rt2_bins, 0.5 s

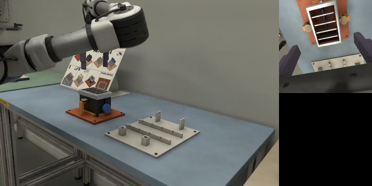R 617 24 208, 1 1 -100, 100 -8 1, 100. Base. Camera -67 -678 346, 79 56 -25, 58 -81 4

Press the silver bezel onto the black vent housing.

1 128 128 128 128 128 128 23 128 128 128
